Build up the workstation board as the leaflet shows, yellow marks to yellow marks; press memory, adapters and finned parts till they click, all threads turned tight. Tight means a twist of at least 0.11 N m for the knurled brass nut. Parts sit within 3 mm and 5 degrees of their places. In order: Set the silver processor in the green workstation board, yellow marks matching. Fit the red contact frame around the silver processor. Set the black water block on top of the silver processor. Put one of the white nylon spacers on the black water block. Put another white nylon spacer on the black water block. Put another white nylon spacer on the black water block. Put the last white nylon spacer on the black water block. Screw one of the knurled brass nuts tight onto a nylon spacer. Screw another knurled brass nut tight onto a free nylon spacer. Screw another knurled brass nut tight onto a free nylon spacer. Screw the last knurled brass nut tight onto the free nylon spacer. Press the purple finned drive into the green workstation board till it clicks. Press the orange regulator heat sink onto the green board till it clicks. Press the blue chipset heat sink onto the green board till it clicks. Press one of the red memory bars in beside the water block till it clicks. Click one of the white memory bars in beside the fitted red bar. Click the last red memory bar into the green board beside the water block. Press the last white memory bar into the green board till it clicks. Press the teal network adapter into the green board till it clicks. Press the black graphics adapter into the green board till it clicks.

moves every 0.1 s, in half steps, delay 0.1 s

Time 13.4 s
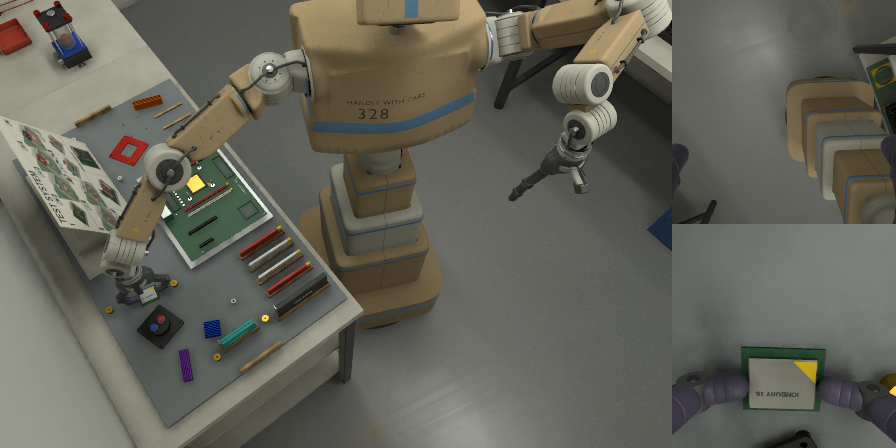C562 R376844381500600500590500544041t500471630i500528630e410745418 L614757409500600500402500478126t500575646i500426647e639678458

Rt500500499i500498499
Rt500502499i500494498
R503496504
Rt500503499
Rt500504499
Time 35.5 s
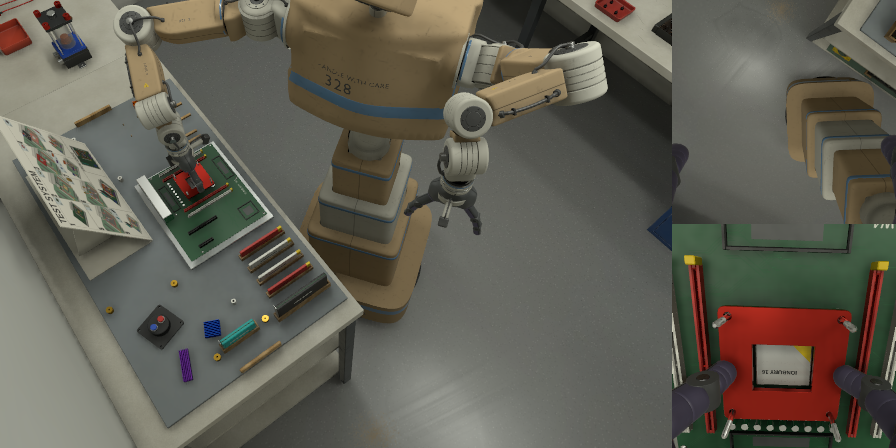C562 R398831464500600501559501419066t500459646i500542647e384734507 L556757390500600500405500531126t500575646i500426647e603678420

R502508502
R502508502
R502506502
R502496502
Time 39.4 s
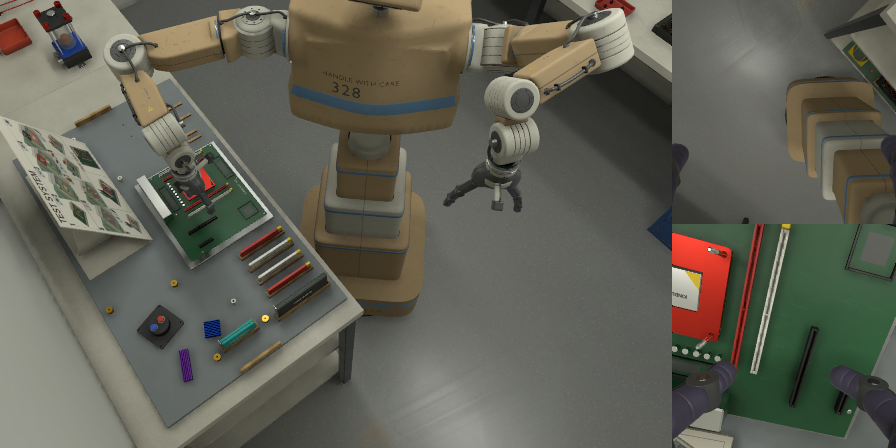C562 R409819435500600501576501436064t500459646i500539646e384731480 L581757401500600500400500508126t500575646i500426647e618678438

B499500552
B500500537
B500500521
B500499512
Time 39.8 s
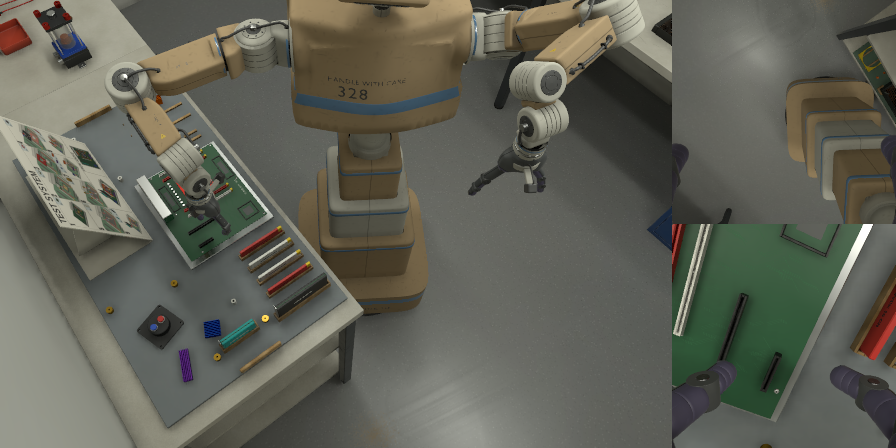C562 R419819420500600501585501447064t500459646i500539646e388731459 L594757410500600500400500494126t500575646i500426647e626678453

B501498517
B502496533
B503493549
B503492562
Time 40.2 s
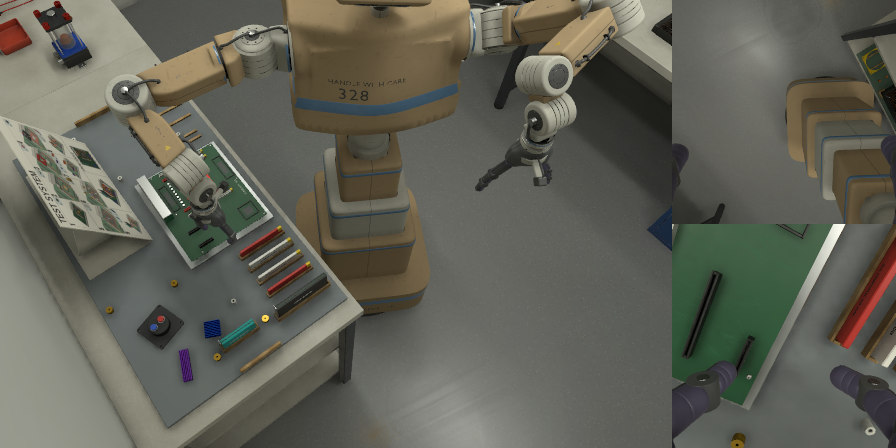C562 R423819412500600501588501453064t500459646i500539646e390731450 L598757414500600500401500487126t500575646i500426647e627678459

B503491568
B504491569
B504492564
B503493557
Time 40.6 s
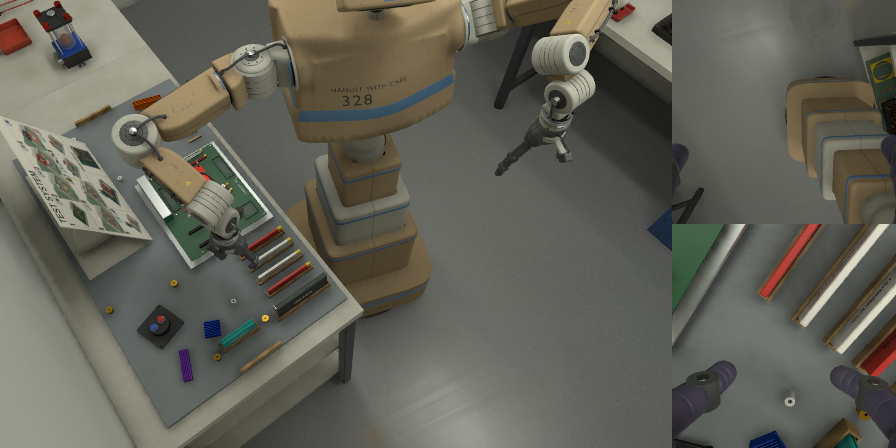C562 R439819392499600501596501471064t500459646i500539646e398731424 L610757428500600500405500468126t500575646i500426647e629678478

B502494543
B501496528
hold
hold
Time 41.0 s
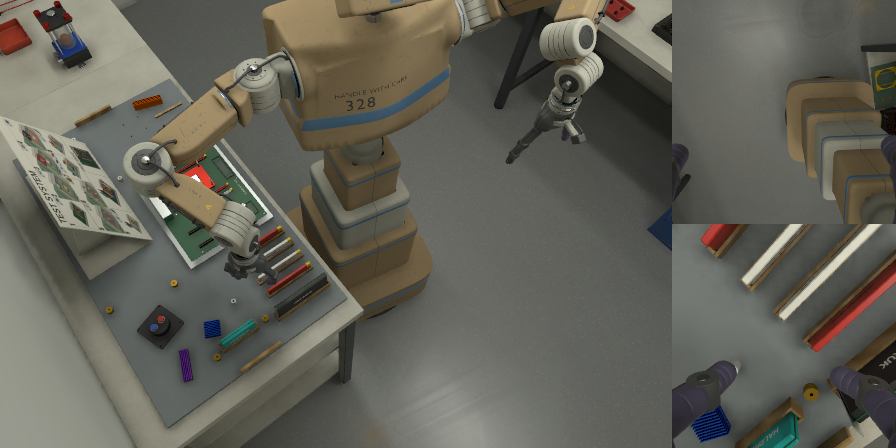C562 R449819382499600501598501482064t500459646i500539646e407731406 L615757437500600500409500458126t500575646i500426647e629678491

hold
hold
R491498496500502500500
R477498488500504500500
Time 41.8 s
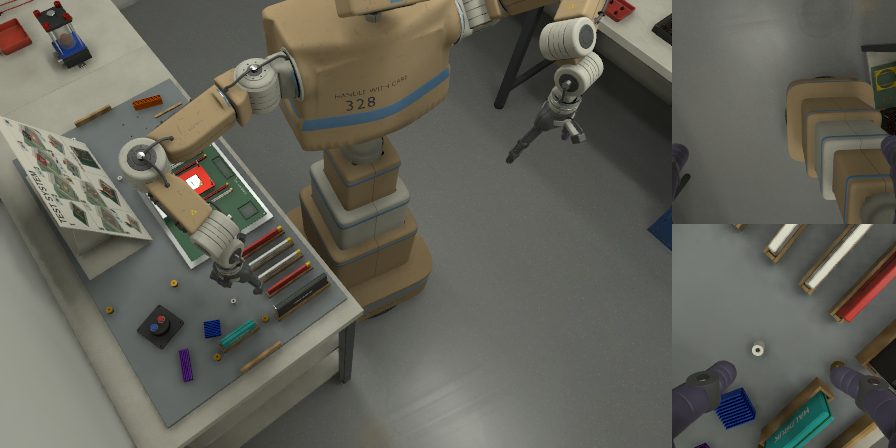C562 R438820376499600501597501474064t500459646i500539646e404731409 L615757437500600500409500458126t500575646i500426647e629678491

R402502445498520500500
R397502452498520500500
R396500465498520500500
R393500473496520503500
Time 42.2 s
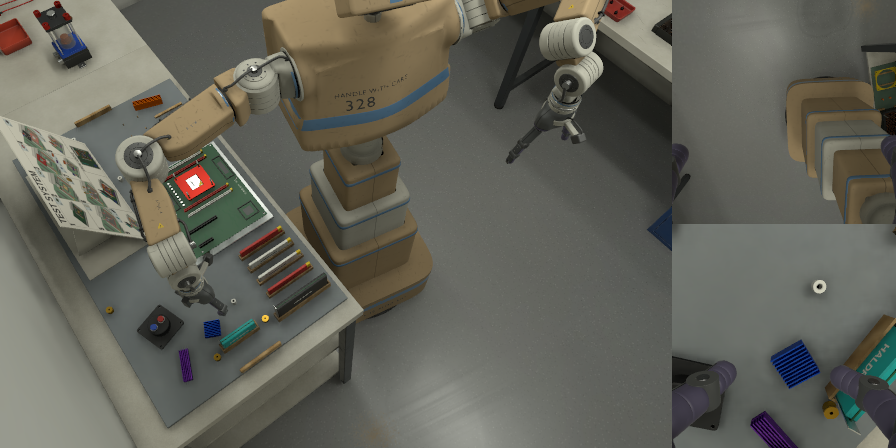C562 R417821365501600502592500460064t500459646i500539646e402732411 L615757437500600500409500458126t500575646i500426647e629678491

R393502481496518503500
R393504485498518502500
R408508489498516502500
R433512492498512502500
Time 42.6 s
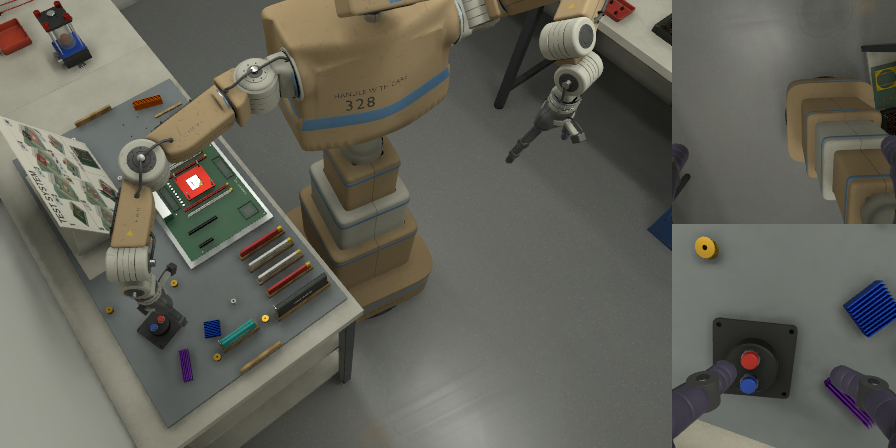C562 R394822361501600501585500448064t500459646i500539646e403733410 L615757437500600500409500458126t500575646i500426647e629678491

R460512495498508502500
R482508499
R494502501
hold
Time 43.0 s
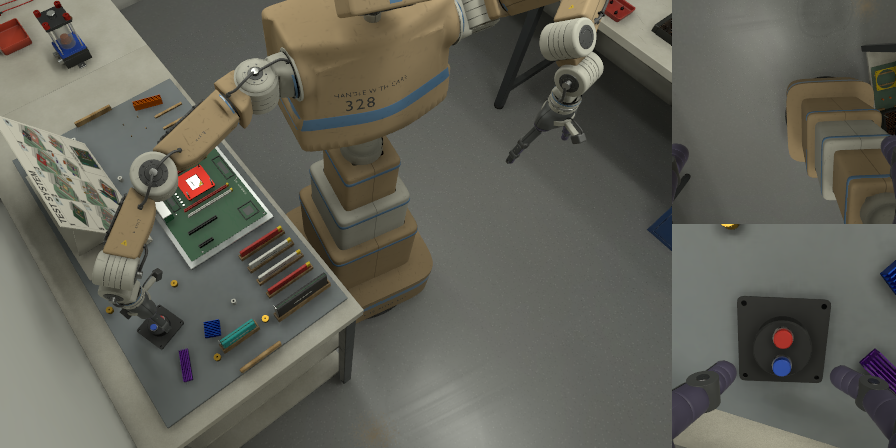C562 R387825359500600500583500444064t500459646i500539646e408736405 L615757437500600500409500458126t500575646i500426647e629678491

hold
hold
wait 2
R505496505
R507496505
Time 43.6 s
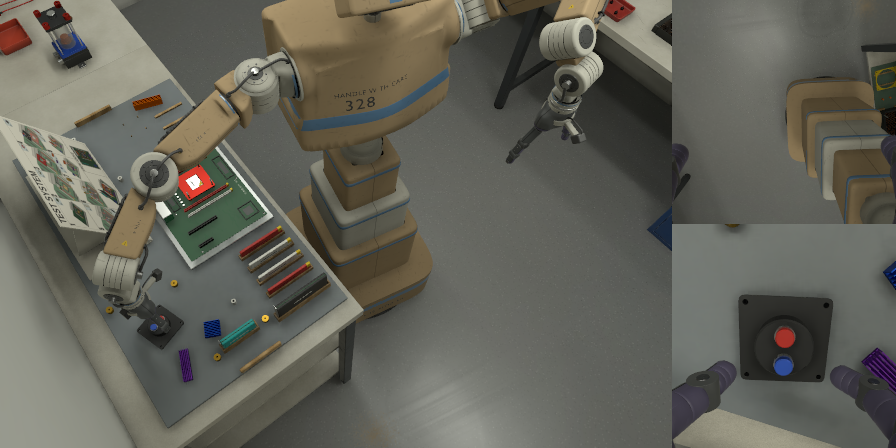C562 R386825359500600500583500444064t500459646i500539646e408736405 L615757437500600500409500458126t500575646i500426647e629678491

hold
hold
R501496504
R501498504
R501506504
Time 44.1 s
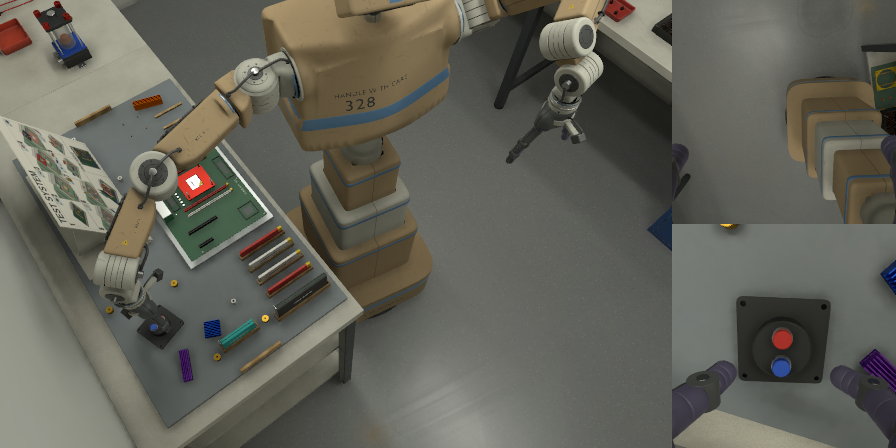C562 R387825359500600500583500444064t500459646i500539646e408736405 L615757437500600500409500458126t500575646i500426647e629678491

R501516506e505506495
R501528506
R501536504
R501538504
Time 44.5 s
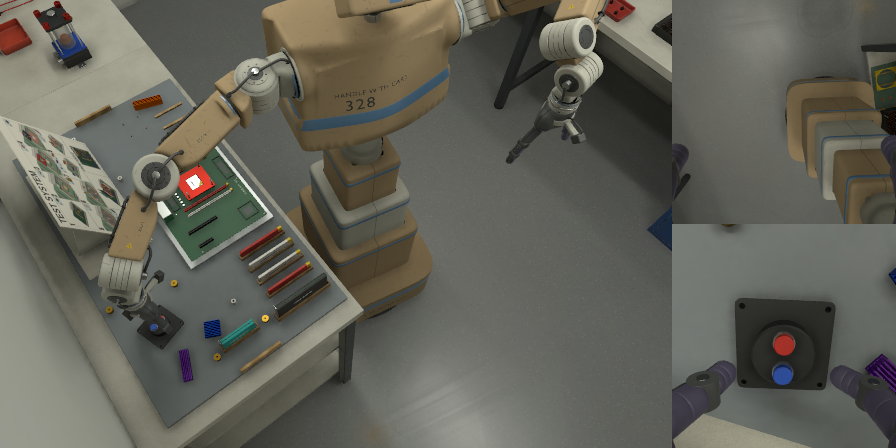C562 R387829359500600500583500444064t500459646i500539646e409737405 L615757437500600500409500458126t500575646i500426647e629678491

R501534504
R501524504
R503516504
hold
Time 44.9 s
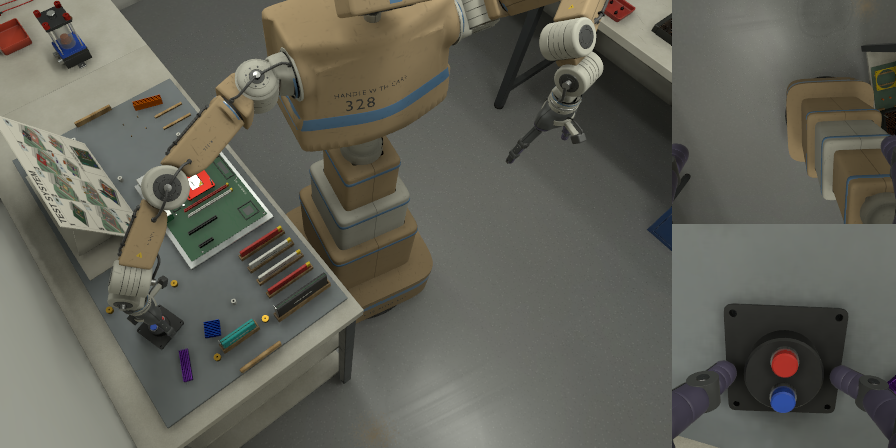C562 R387837359500600500583500444064t500459646i500539646e412743403 L615757437500600500409500458126t500575646i500426647e629678491

hold
R501496504
hold
hold
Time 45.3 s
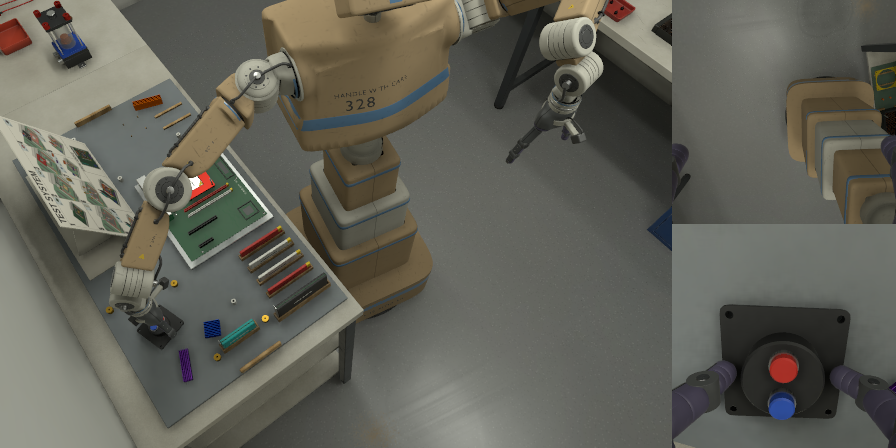C562 R387838359500600500583500444064t500459646i500539646e412744403 L615757437500600500409500458126t500575646i500426647e629678491

Rt500506500i500494500
Rt500503500i500496500
Rt500512498i500483497
Rt500505500i500495500
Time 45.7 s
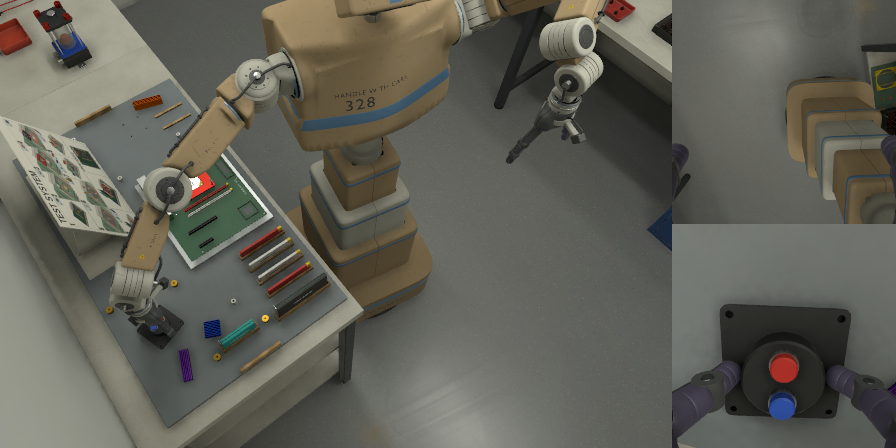C562 R387839359500600500583500444056t500463646i500536646e413744403 L615757437500600500409500458126t500575646i500426647e629678491

Rt500504500i500500501
Rt500508499i500487498
Rt500519495i500471491
Rt500527491i500459483
R503494506i500461484
R503488506t500528491i500460484
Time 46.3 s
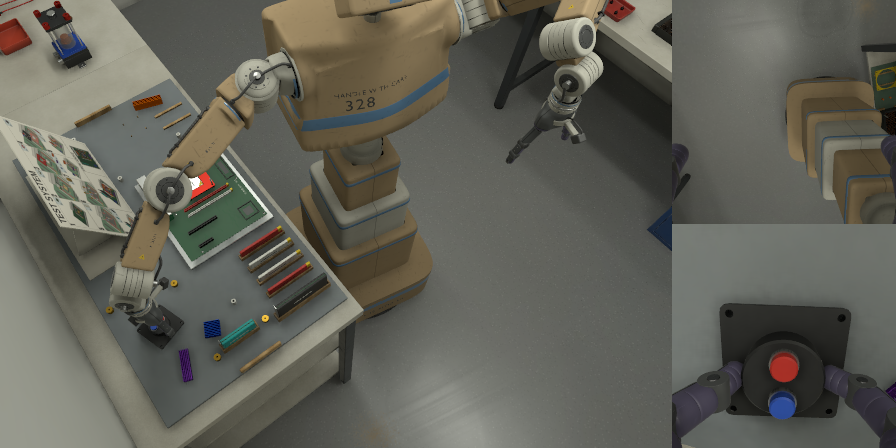C562 R387839359500600500583500444047t500467645i500531646e413744403 L615757437500600500409500458126t500575646i500426647e629678491

R503478504
R507460505500496498500
R515446505500492498500
R536434506500482500500
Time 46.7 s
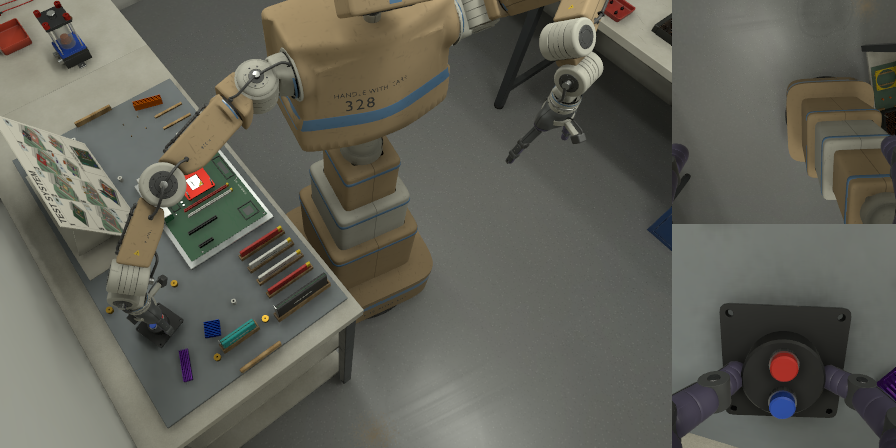C562 R387834359500600500584500446047t500468645i500531646e411741404 L615757437500600500409500458126t500575646i500426647e629678491

R556432506500470500500
R574434504500458500500
R589440506500448500500
R594450511500444500500
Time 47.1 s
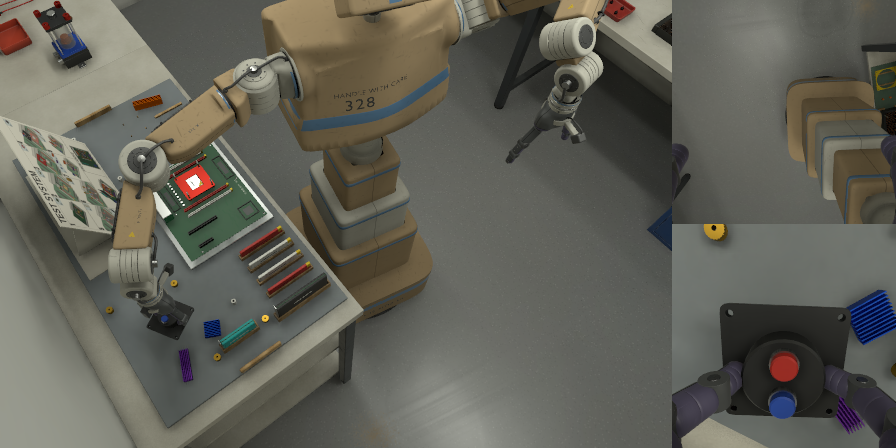C562 R400821359500600500595500468047t500468645i500531646e404732409 L615757437500600500409500458126t500575646i500426647e629678491

R597458516500442498500
R600470522500438498500
R603482528502436498500
R604490535502434500500
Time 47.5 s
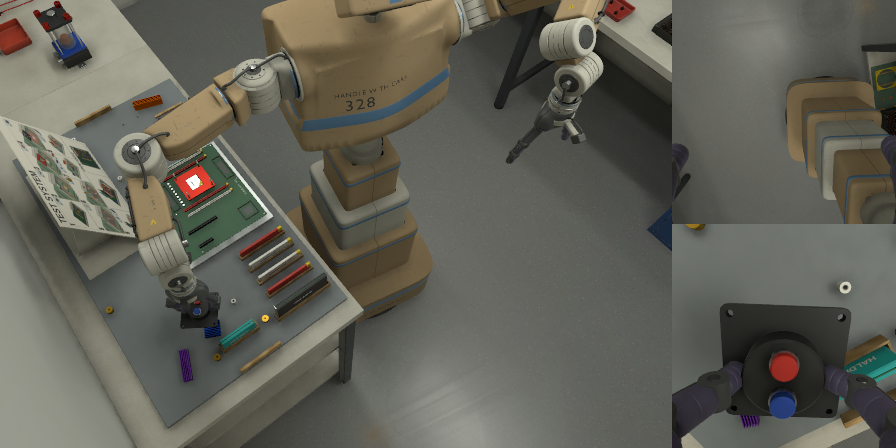C562 R420814362500600499599500511047t500468645i500531646e402730411 L615757437500600500409500458126t500575646i500426647e629678491

R603494540502434500500e521490480
R603496548502434498500e522480478
R597496551502436498500e526478475
R594496558502436498500e529486472
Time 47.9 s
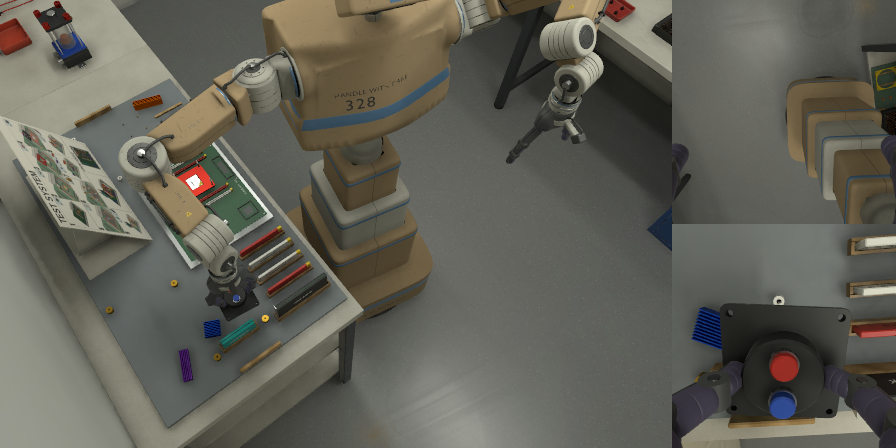C562 R441814370500600499583501555047t500468645i500531646e406728407 L615757437500600500409500458126t500575646i500426647e629678491

R591498560502436500500e535492467
R579500554500444500500e539492468
R563504545502456500500
R542504531502470498500
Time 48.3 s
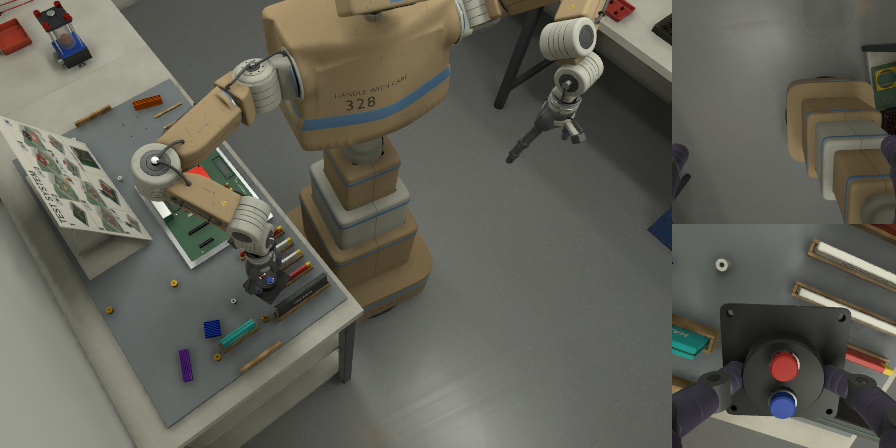C562 R459814381500600499552501585047t500468645i500531646e413725401 L615757437500600500409500458126t500575646i500426647e629678491

R526504518502482498500
hold
hold
hold
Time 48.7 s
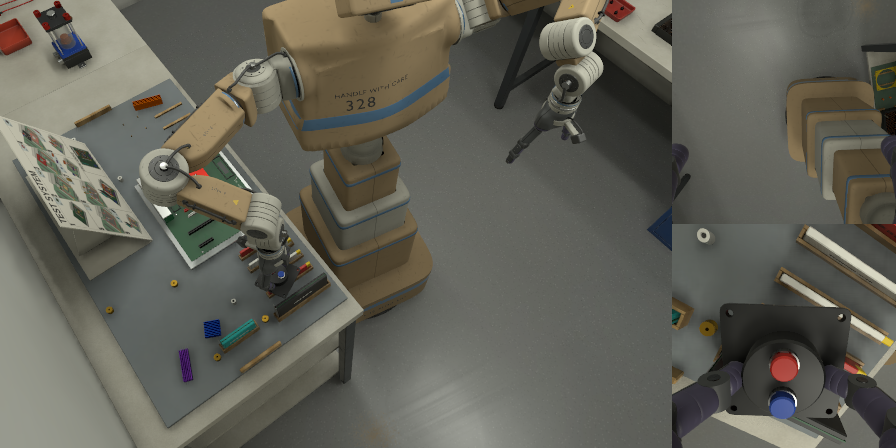C562 R463816384500600500542500591047t500468645i500531646e417726398 L615757437500600500409500458126t500575646i500426647e629678491

hold
hold
R498494502
hold
hold
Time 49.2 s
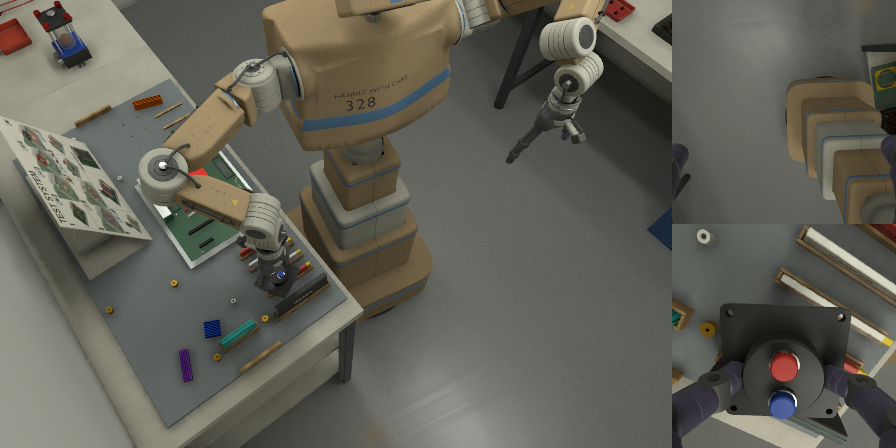C562 R463816384501600500542500591047t500468645i500531646e416726398 L615757437500600500409500458126t500575646i500426647e629678491

hold
B497500496
B487499482
B474499463
B464499448
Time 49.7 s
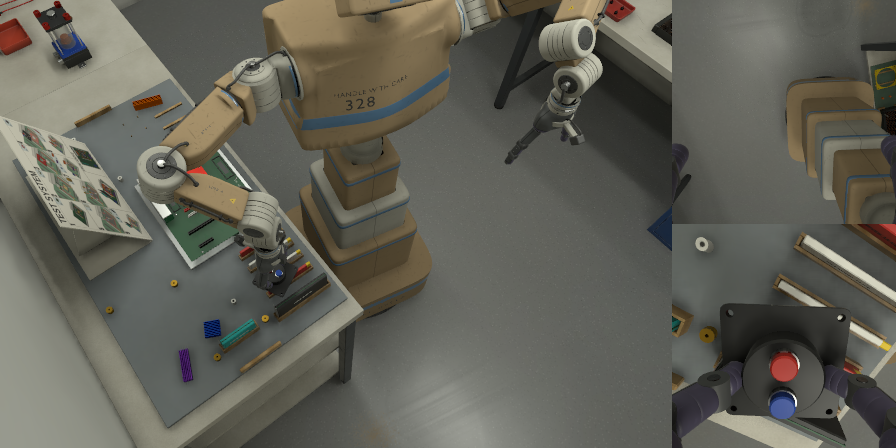C562 R460816386500600501544499590047t500468645i500531646e413726402 L614757436500600501409500460126t500575646i500426647e628678491

R496494509 B459498441
B459498441
B467499453
B477499467
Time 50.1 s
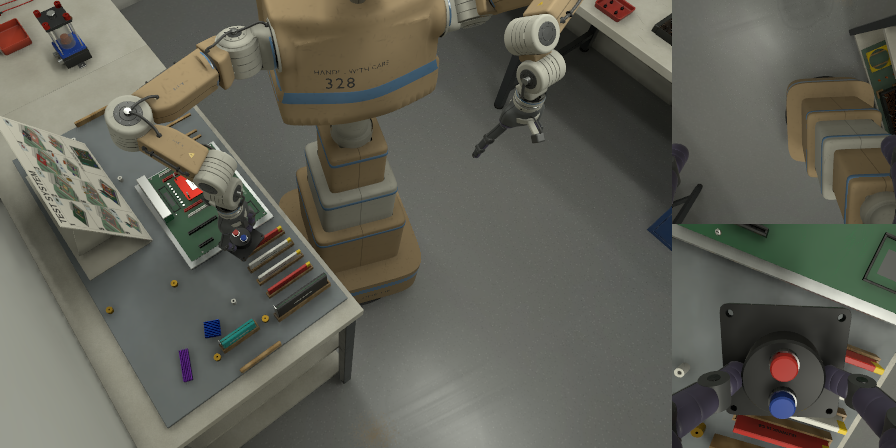C562 R436815413501600500558500581047t500468645i500531646e393726435 L595756438500600500403500475126t500575646i500426647e619678488

B489499484
B491496484
B483492470
B472487453
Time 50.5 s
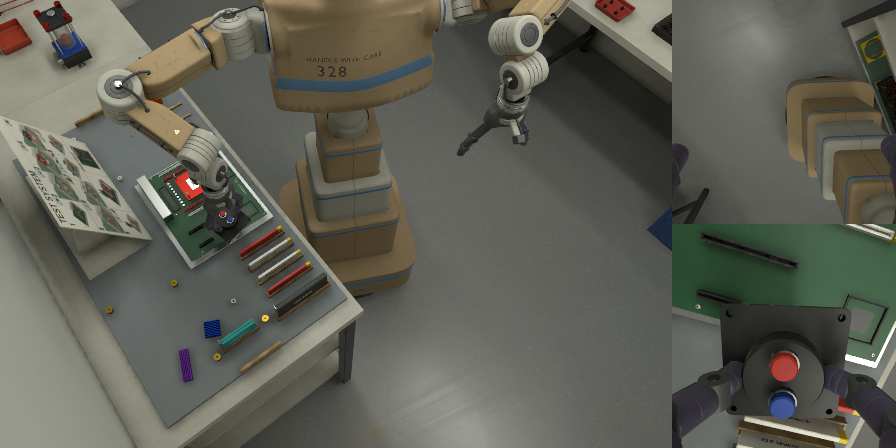C562 R428816423500600500564500577047t500468645i500531646e386726449 L589757437500600500402500482126t500575646i500426647e614678486

B466485443
B465485440
B468486446
B476489459
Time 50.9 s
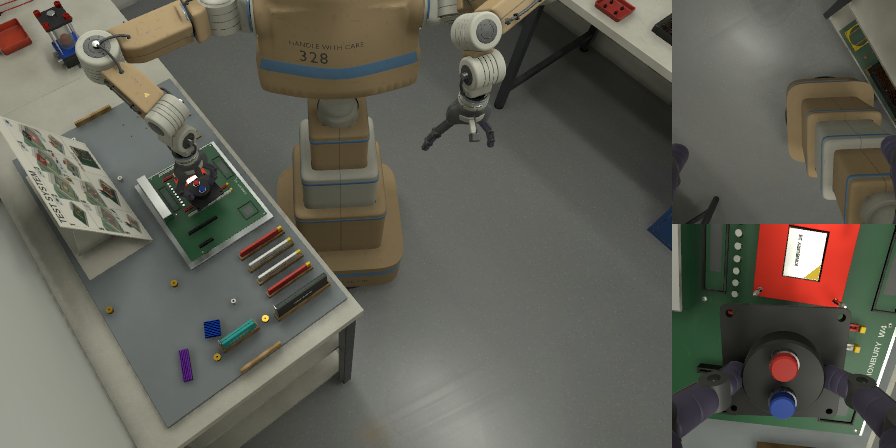C562 R406816450501600499575500566047t500468645i500531646e369726482 L566756439500600500400500497126t500575646i500426647e601678483

B488494479
hold
hold
hold
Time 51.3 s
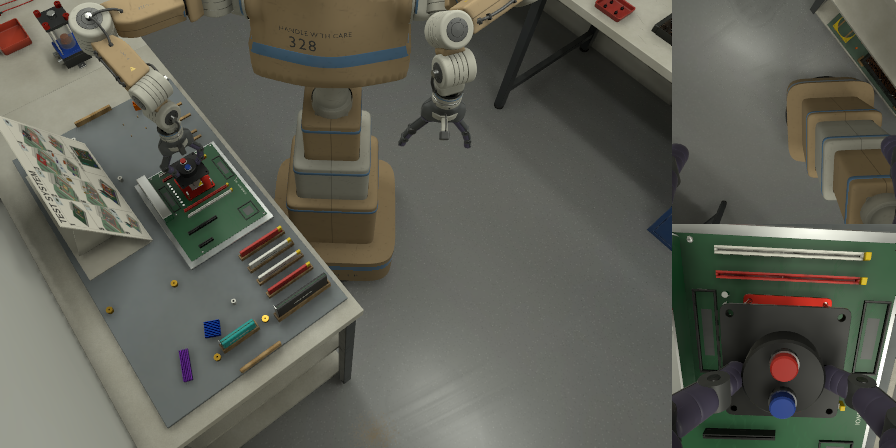C562 R397816463501600500580500560047t500468645i500531646e363726497 L557757440500600500400500505126t500575646i500426647e594679481

hold
hold
hold
hold
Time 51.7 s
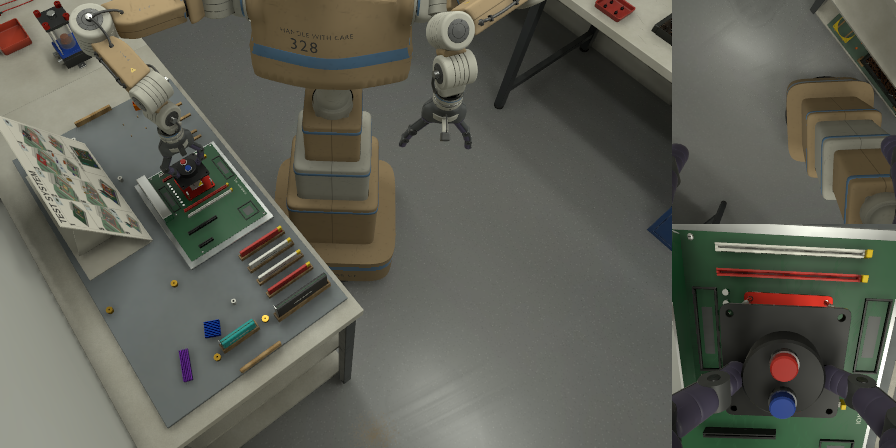C562 R397816463501600500580500560047t500468645i500531646e363726498 L557757440500600500400500505126t500575646i500426647e594678481

R502500502
R503508506
R503514507
R503516507500500502500
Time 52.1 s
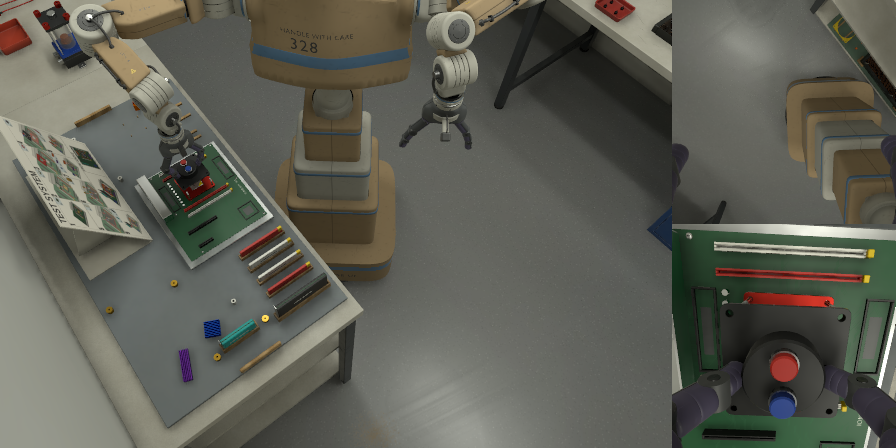C562 R397817463501600500580500561047t500468645i500531646e363726498 L557757440500600500400500504126t500575646i500426647e594678481

R503514504
R502508502
R503502504
hold
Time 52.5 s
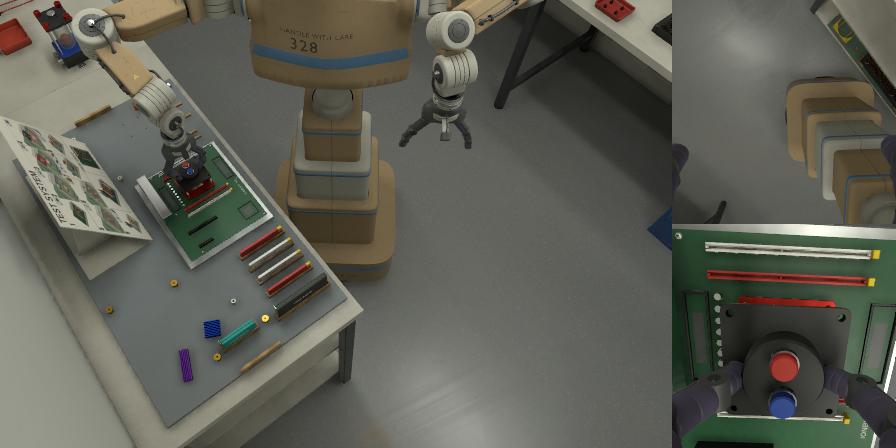C562 R398821464500600500580500561047t500468645i500531646e363728496 L557757440500600500400500504126t500575646i500426647e594678481

hold
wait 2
R502496500
R504498499500500502500
R504500499503502504500
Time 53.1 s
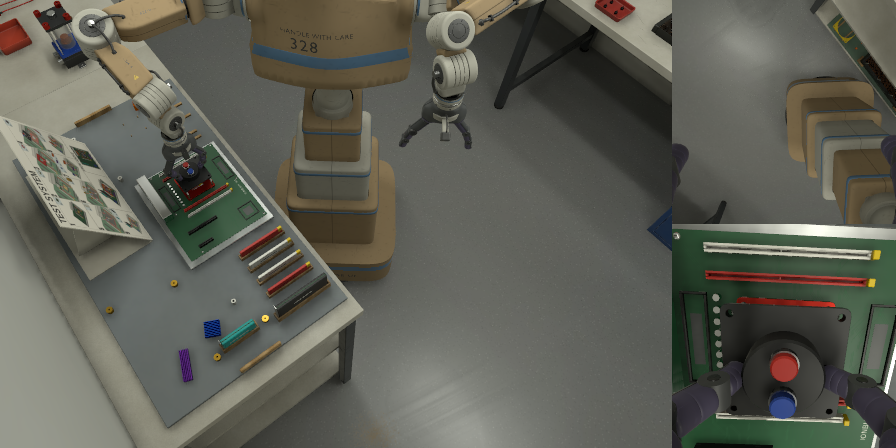C562 R398821464500600500580500561047t500468645i500531646e363728497 L557757440500600500400500504126t500575646i500426647e594678481

R504502499
R502504502
R500506502
R500508502
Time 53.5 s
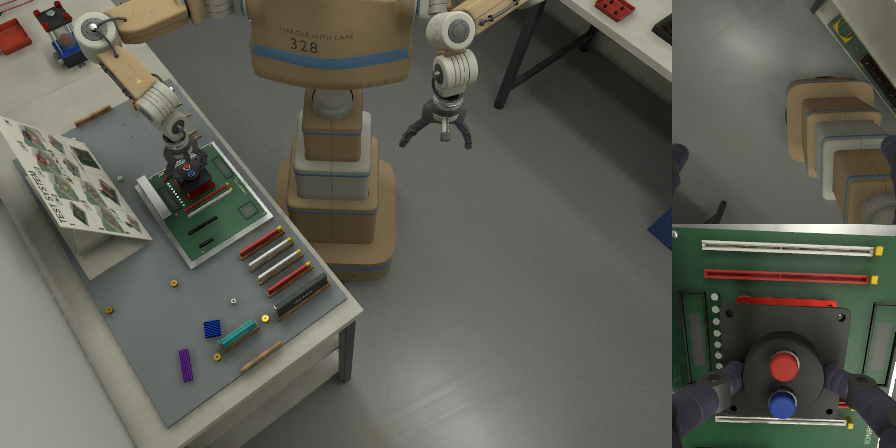C562 R398822464498600502580500560047t500468645i500531646e365729494 L557757440500600500400500504126t500575646i500426647e594678481

R502506502
R502506502
R502506502
R502506502
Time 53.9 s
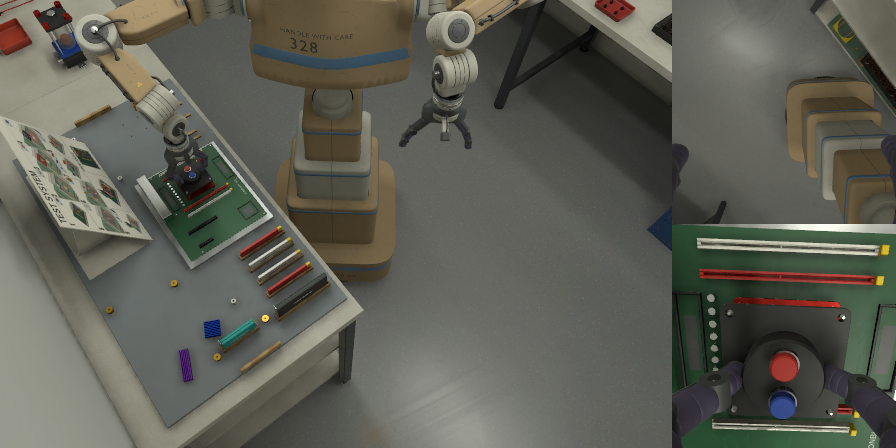C562 R398825463498600502580500560047t500468645i500531646e365730494 L557757440500600500400500504126t500575646i500426647e594678481

R502506502
R500506502
R501506504
R503506504
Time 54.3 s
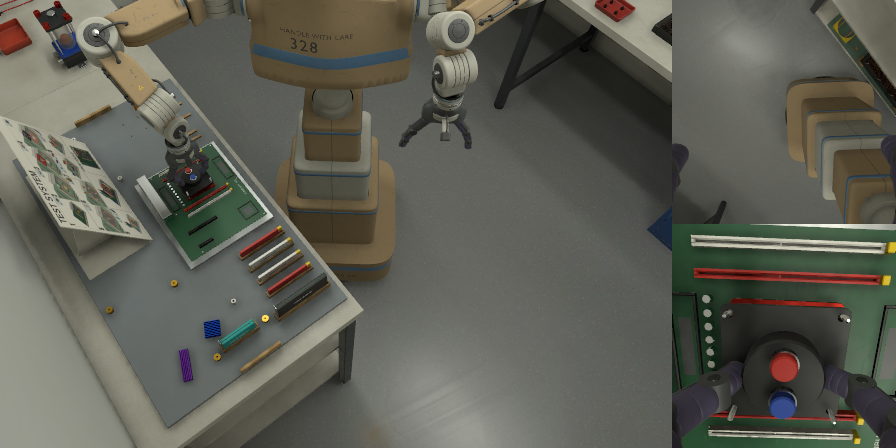C562 R398827463498600502580500560047t500468645i500531646e365731494 L557757440500600500400500504126t500575646i500426647e594678481

R502508502
R502506502
R500506502
R500504502
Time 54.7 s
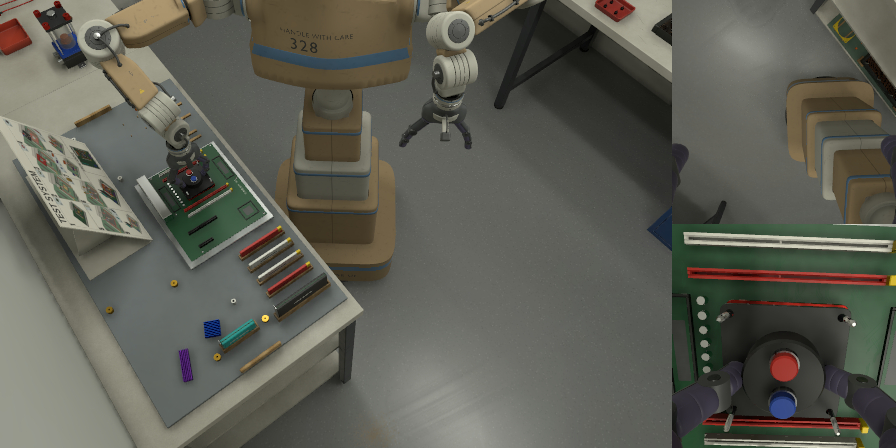C562 R398830463498600502580500560047t500468645i500531646e365732493 L557757440500600500400500504126t500575646i500426647e594678481

R502502502
R502496502
hold
R500496502
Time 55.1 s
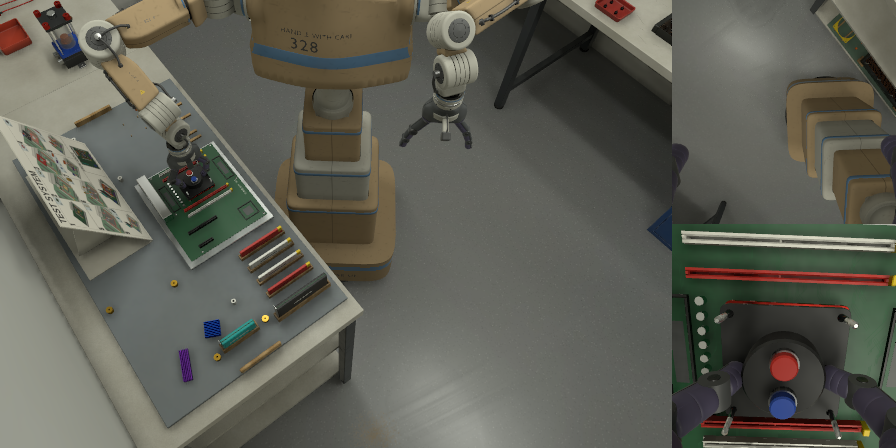C562 R398830463498600501580500560047t500468645i500531646e366733493 L557757440500600500400500504126t500575646i500426647e594678481

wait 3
Rt500514497i500478494
Rt500501500i500499500
Rt500498500i500502500
R503498504t500496500i500504500
Rt500495500i500505500
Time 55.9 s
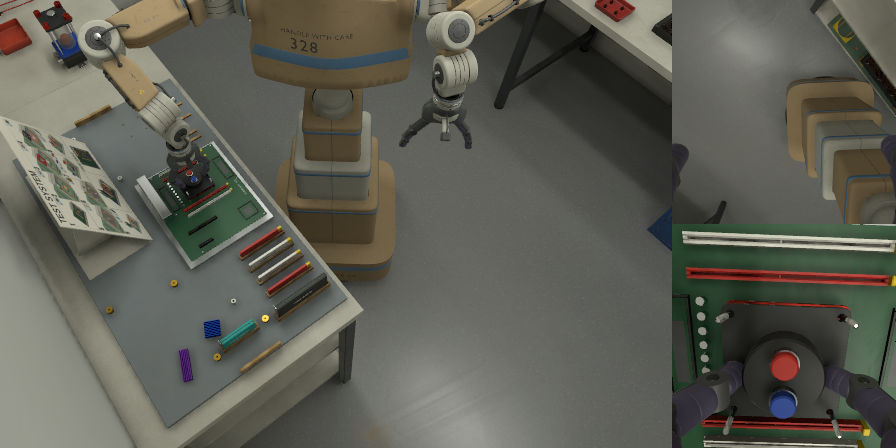C562 R398830463498600501580500560051t500466646i500533646e365732493 L557757440500600500400500504126t500575646i500426647e594678481

Rt500495500i500505500
R500498502t500497500
Rt500499500i500504500
R500492502t500501500
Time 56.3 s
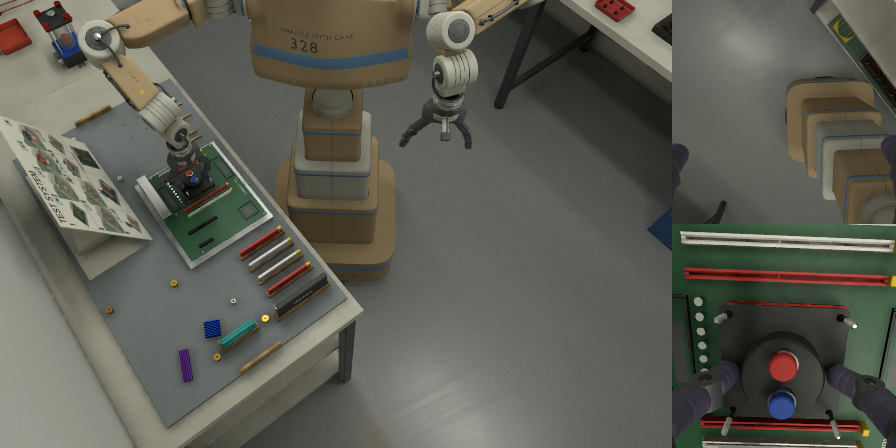C562 R398830464498600501580500560060t500461646i500537646e365733493 L557757440500600500400500504126t500575646i500426647e594678481

R502486502
R500472502i500500501
R498458502500502500500i500499500
R487452505500512500500i500498500
